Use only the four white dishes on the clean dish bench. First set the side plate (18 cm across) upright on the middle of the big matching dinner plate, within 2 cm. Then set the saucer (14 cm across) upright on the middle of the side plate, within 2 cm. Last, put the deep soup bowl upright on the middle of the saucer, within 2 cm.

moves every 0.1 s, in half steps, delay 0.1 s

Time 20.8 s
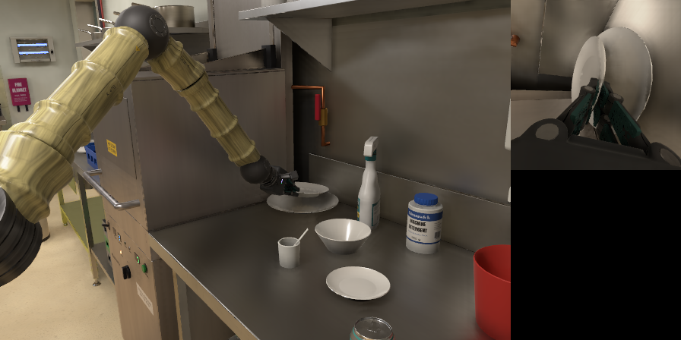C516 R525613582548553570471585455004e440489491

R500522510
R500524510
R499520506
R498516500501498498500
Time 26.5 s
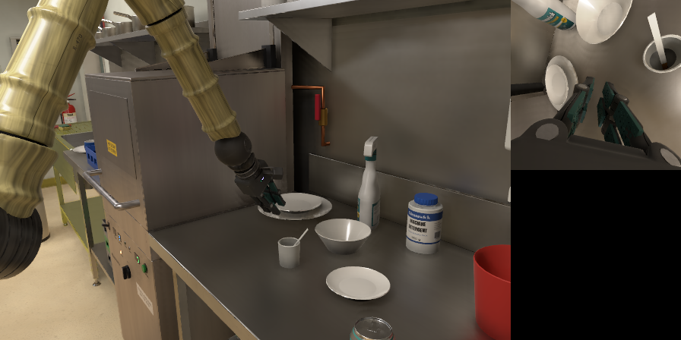C516 R509600513539581544447559439018e440450445

R513486398495506505500
R517490397499506502500
R519494397500506500503
R521500398501506498500e510488448
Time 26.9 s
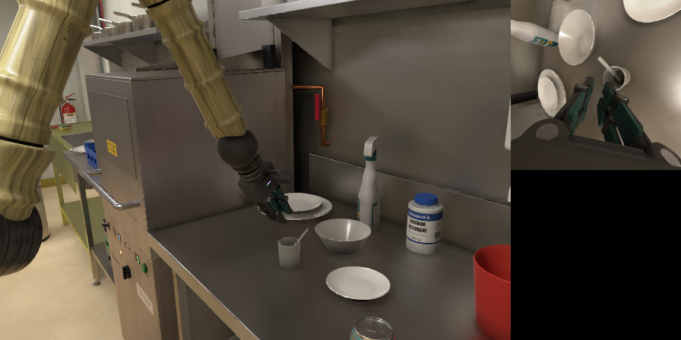C516 R513597490539582542443557441021e445445427

R525504399505506495500
R530510402506506492500
R535514403508506490500e527504477
R537524407509508487500e526514514
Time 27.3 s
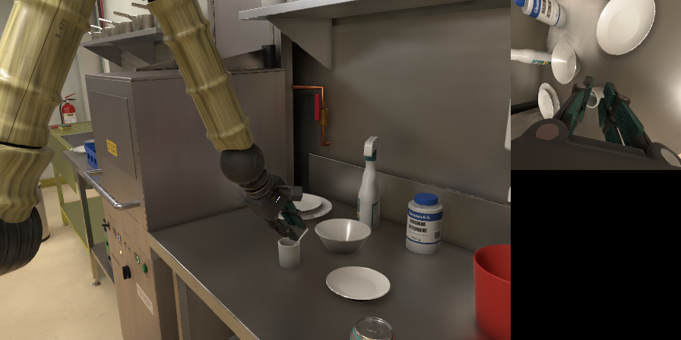C516 R519599471544578544444562445021e449444418

R536530411511508485500e528528555
R540540418511508485500e537548596
R543550428511508487500e554568615
R541560447509508487500e575580589
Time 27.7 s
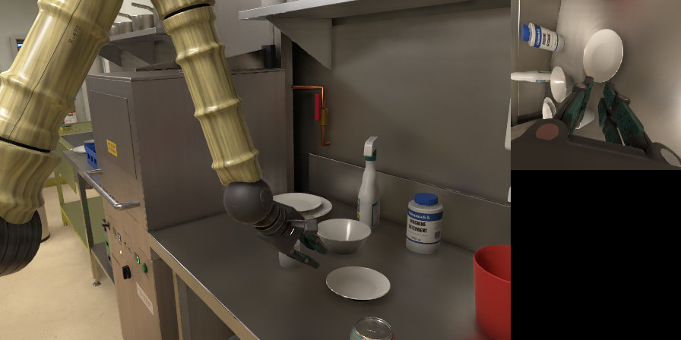C516 R527606451554569548448572454021e457450427

R535562465509506487500e585576548
R523548482506504490500e566560525
R509532496503504495500e539538517
R500514502501502498500
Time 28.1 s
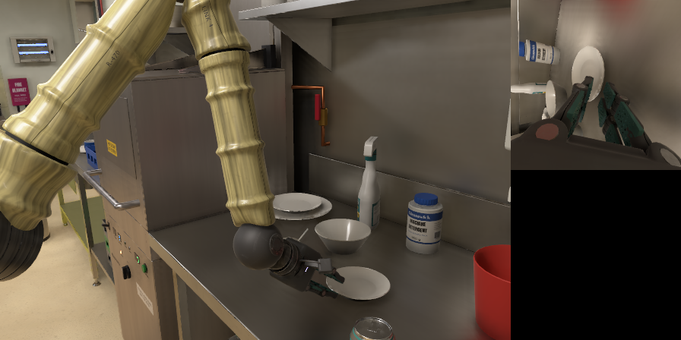C516 R534618445560562550452578461021e473466439

hold
hold
hold
hold
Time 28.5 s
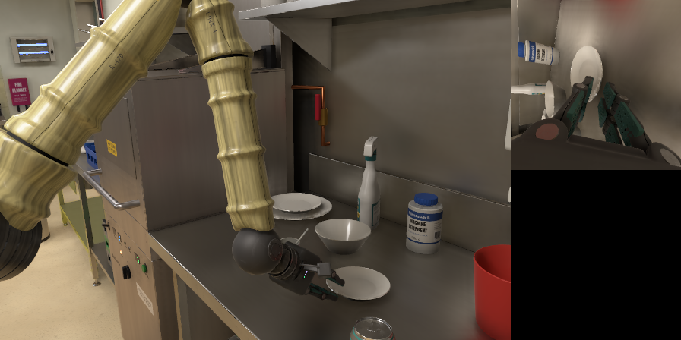C516 R534619445561562550452579461021e475468440

hold
R498498500
R499498502
hold
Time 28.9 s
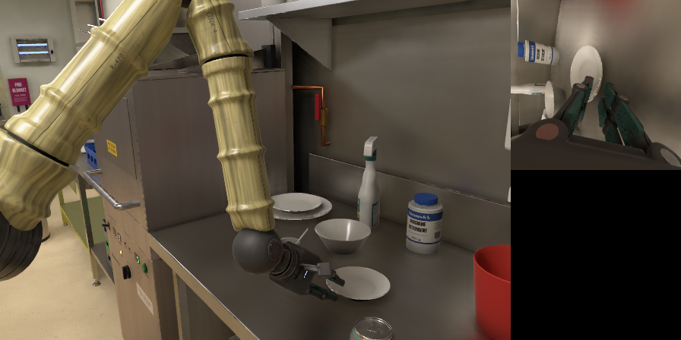C516 R534619445561562550452579461021e475468440

hold
hold
R502508501
R508518506
R515522511
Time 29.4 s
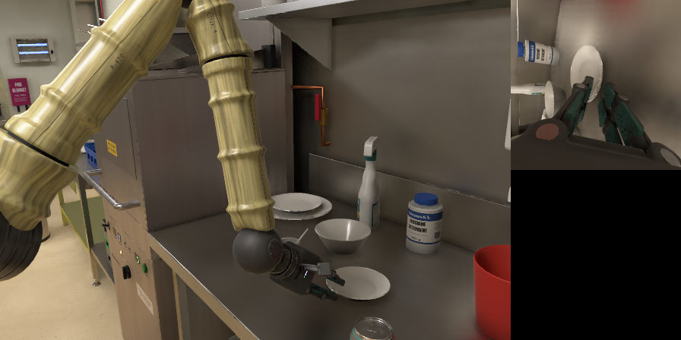C516 R535620446561562550452579461021e477470441

R517522512
R515516511
R513508511
R513504513
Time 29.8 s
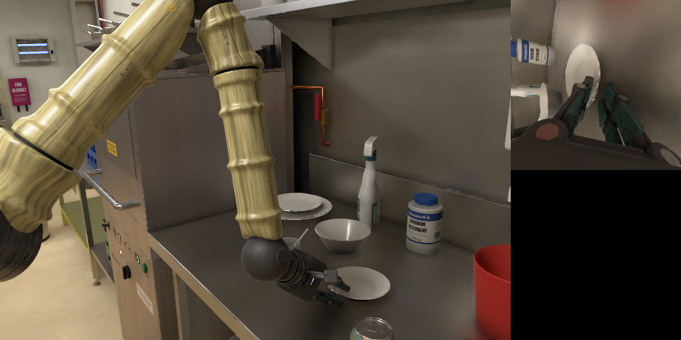C516 R538625448561562550452578461021e480473442

R513504509
R507502504
hold
hold
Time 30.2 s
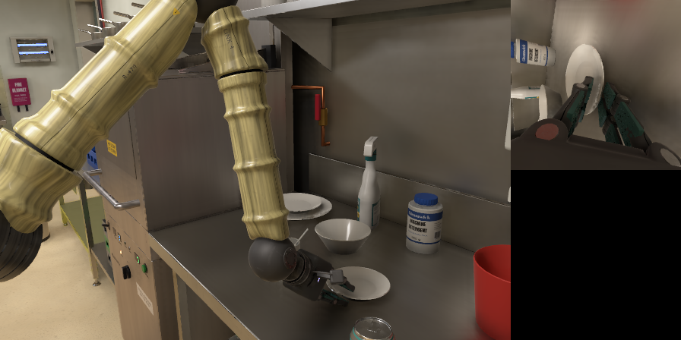C516 R541626450561562550452579461021e481474442

hold
hold
R500498500500500500479
hold
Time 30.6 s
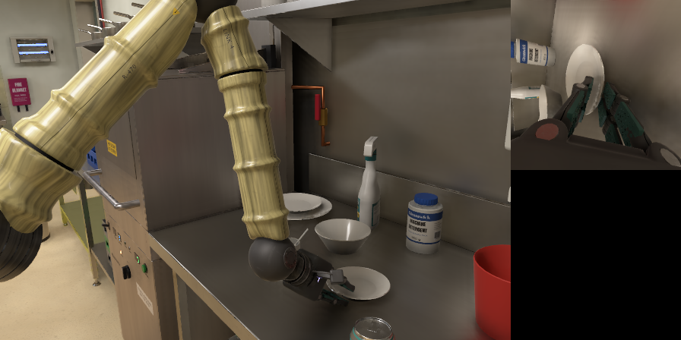C516 R541626450561562550452579461021e481474442

R498498500
hold
hold
hold
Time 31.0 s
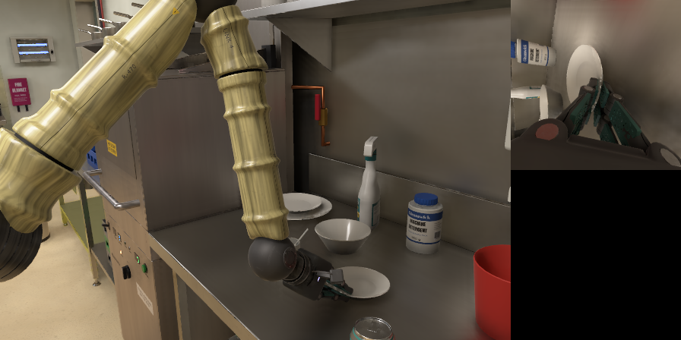C516 R541625450561561550452579461005e481474442

R499494502
R499482504e479486507
R498464511500502500500e464472504
R498444517501504498500
R496428528501504498500
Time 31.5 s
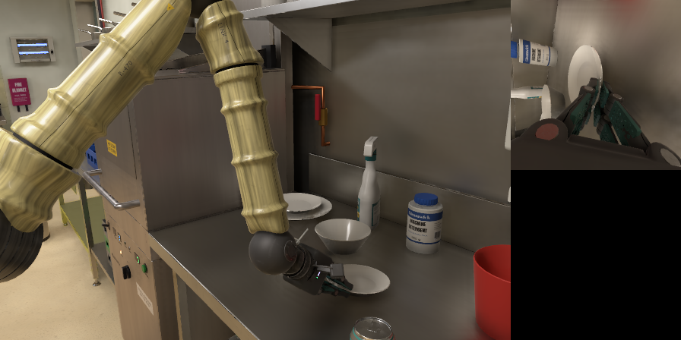C516 R541622451561562549451578461005e477471443

R494420545501502498500
R492420562501502498500e412446509
R491422574e409454515
R487430583501498498500
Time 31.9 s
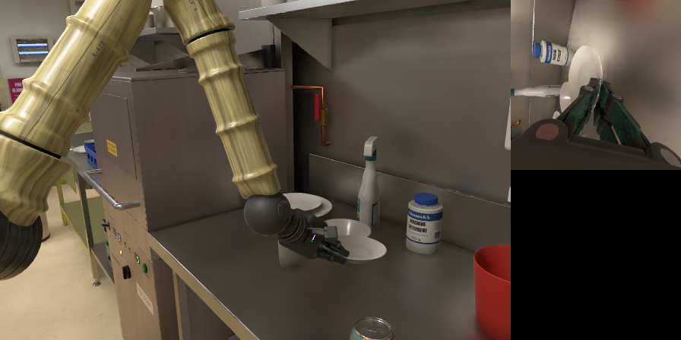C516 R540604463563561548451579463005e455456443

R486440588501496498500
R485450592501494498500e440482514
R482460597502492500500e451488518
R481468601502490500500e463494517
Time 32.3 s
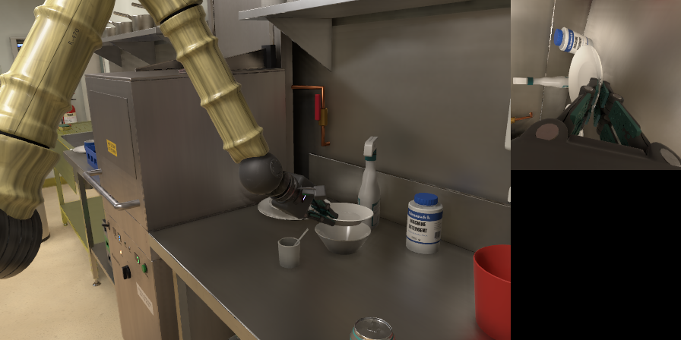C516 R536592483562561550453579461005e441451446

R479474604501486498500e473500517
R479482604501484498500e484504518
R479490604500484500500e494508520
R480496606500484500500e501512522
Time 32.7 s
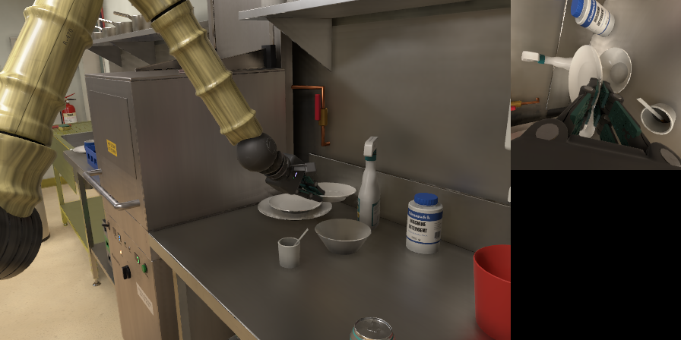C516 R533587503557561555457580458005e437451449

R480500606502484500500e508516525
R481506603502484500500e513522528
R483512603502484500500e516526531
R483516603502486500500e517530537
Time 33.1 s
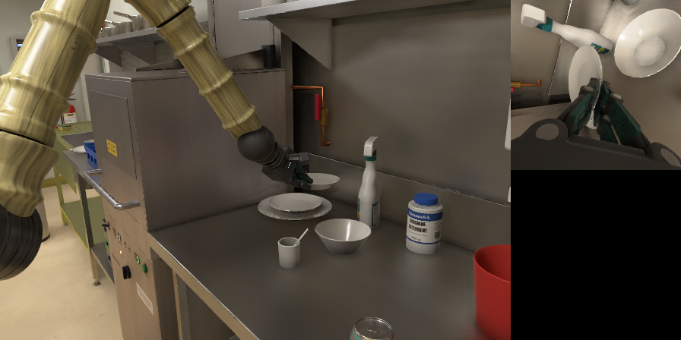C516 R528588527550561561461579452005e438455455

R483522603500488500500e515534544
R485528602500488500500e514540550
R487532600501490498500e513546554
R489538593501492498500e508552558
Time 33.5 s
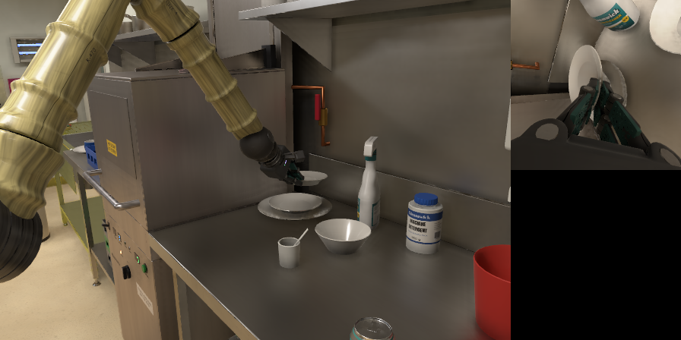C516 R525593550544562565466578448005e441463465

R490546587502494500500e504556561
R491548574502496500500e503556557
R493546555e499550549
R494538536502498500500e499540539
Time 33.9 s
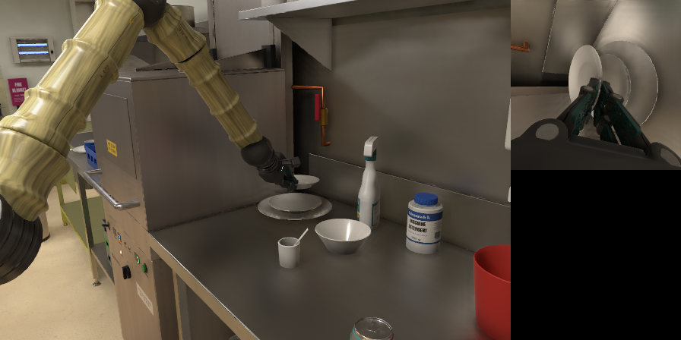C516 R522603569541562567468579447005e443474477

R499528521e498530527
R498516511
hold
hold
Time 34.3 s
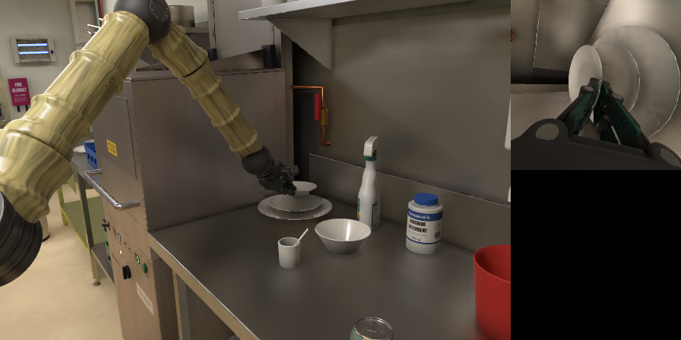C516 R522611576540562568468579447005e443481484

hold
hold
hold
hold
R501498498
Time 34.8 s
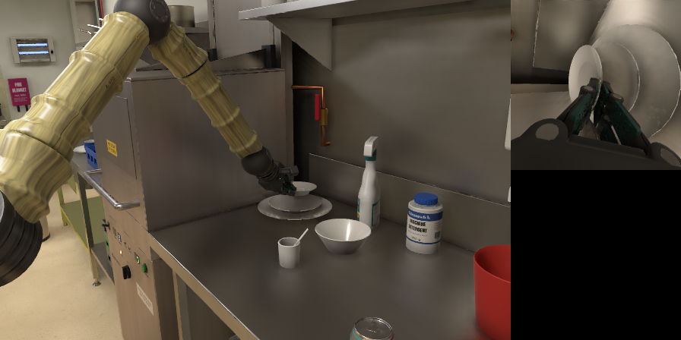C516 R522610575540562568468579447005e443481484

hold
R500498498
hold
R498496499
R498498499
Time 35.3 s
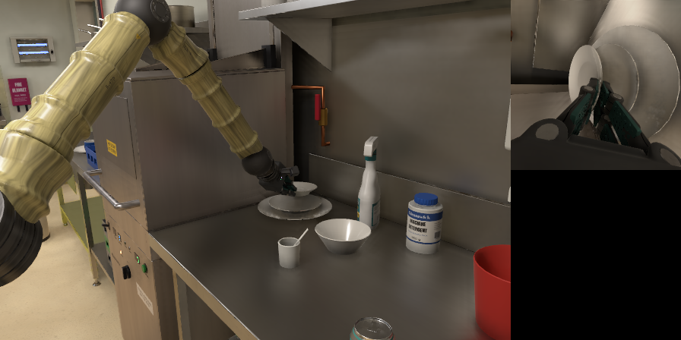C516 R522610575540562568468579447005e443481483

R500508502
R501520504
R499528506
R500532508
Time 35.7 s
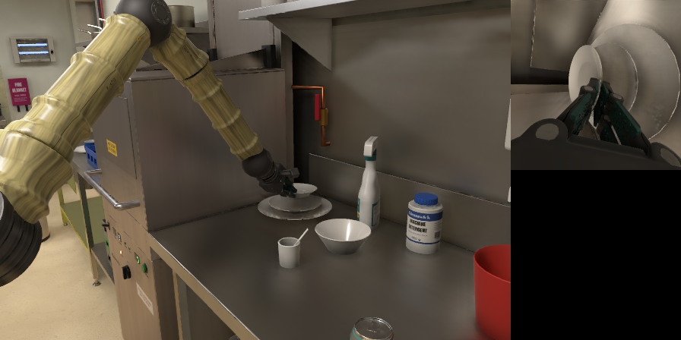C516 R522614576540562568468579447005e443484486

R499528504
R498520500
R498516499
R498512499500500502512
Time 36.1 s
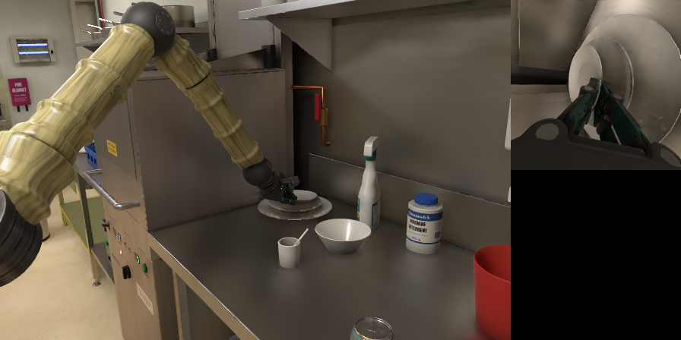C516 R522619577540562568468579447005e444488488

R498508499
Re495504505
hold
hold
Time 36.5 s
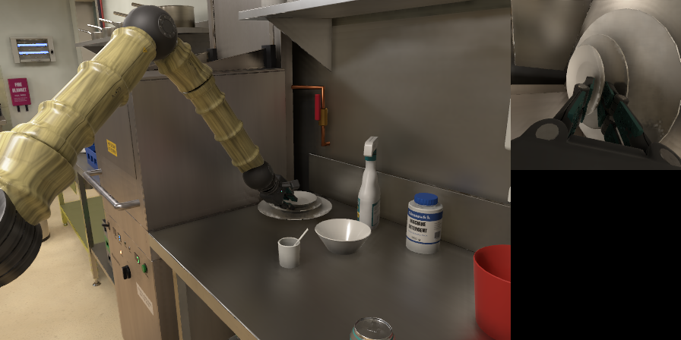C516 R522621577540562568468579448018e444489489

hold
hold
hold
hold
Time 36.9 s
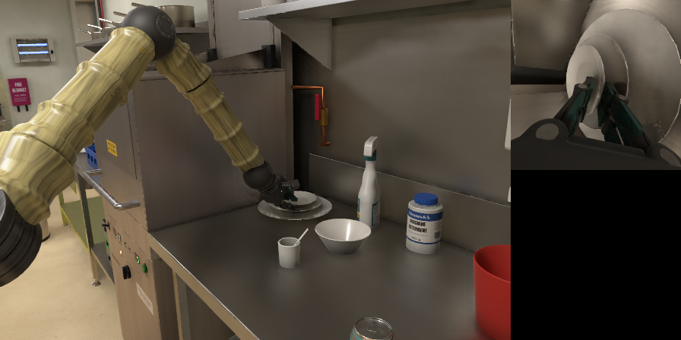C516 R522621577540562568468579447018e444489489

R494494491
R490490484
R487486479
R484482477
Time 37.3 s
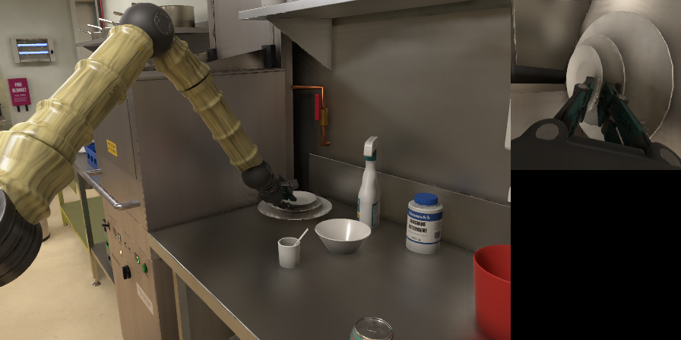C516 R521620574540562568468579447018e442487488

R486484477
R490488482
R493494489
hold
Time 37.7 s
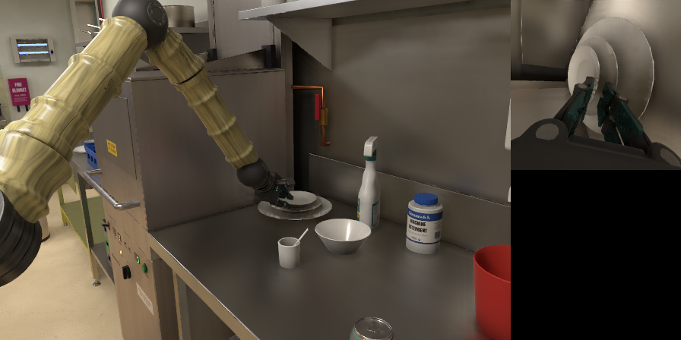C516 R518617570540562568468579447018e441483486

hold
hold
hold
R496492493498504500500
R495486487497510503500
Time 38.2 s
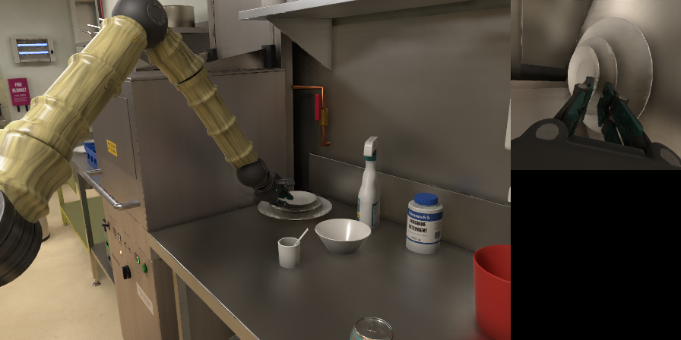C516 R518617569540562567467578447018e440483486

R492478477495516505500
R493472469492522508503
R497468462491526513500
R501472452491530513503
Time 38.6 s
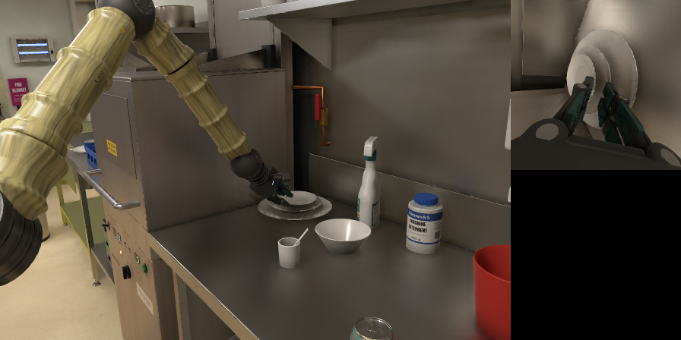C516 R517612564545567559456574449021e435478484

R508474447491532513500
R510476446491530514503
R514476439491532514500
R519478432493532512504
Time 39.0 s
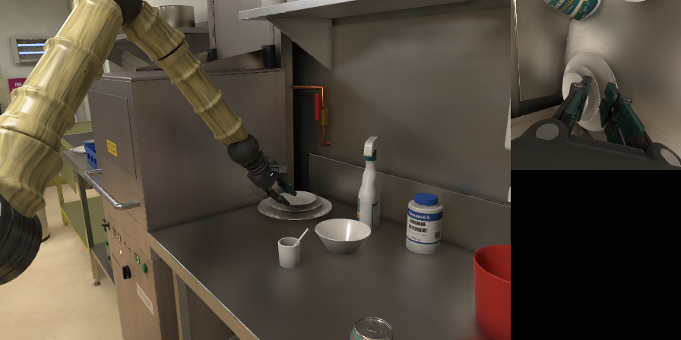C516 R519606550550577541436564458026e430470478

R521480431494532510500
R525482430494534510503
R525488432494534508500
R525494434495534505500
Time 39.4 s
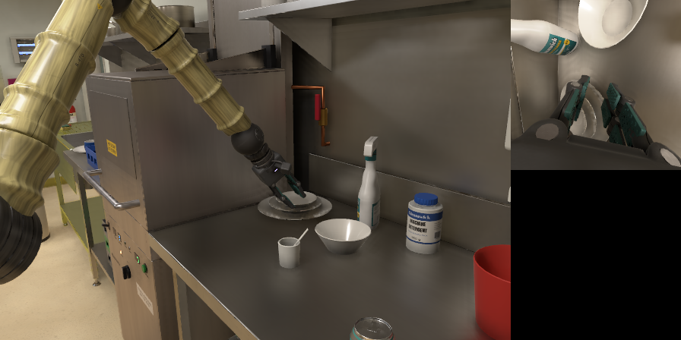C516 R525602535552582525423557473033e426467476

R524498439495536503500e477510518
R524502445495536503500e483516523
R523510451495534503500e485524530
R522520456495534503503e488532536
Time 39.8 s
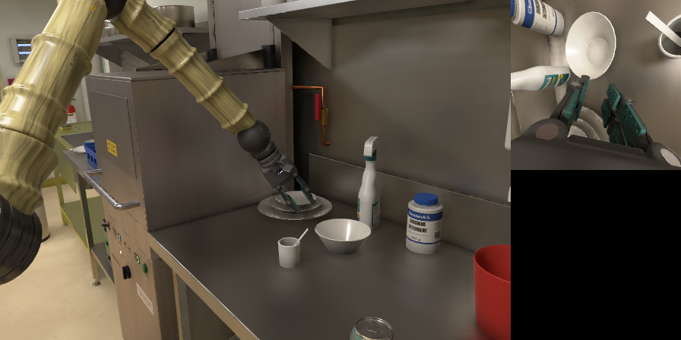C516 R530603522554584508416554493033e423469480

R517526467495530503500e493538539
R514528480497526503500e496538536
R508524490499518502500e499532529
R504518493499512502500e501522520
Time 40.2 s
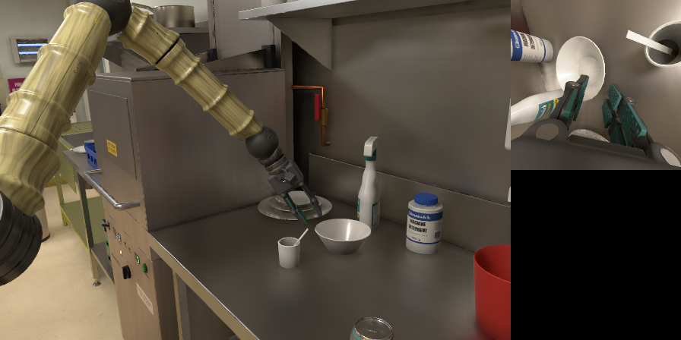C516 R533609518552585496415552507036e422475486

R501508498e500512510
Re499504504
hold
hold
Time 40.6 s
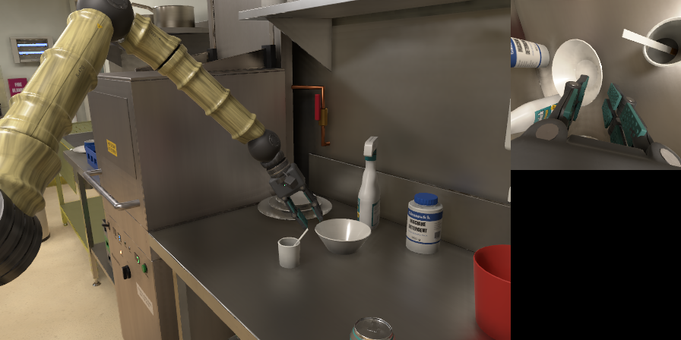C516 R533611517551586494415551510036e422478488

R504512499
R512524497
R516532496
R516532498
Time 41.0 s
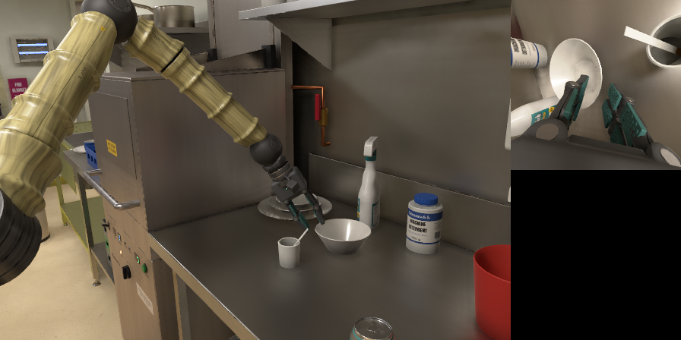C516 R535614517551586494415551510036e424480489

R514528499
R512522497
R508512498
hold
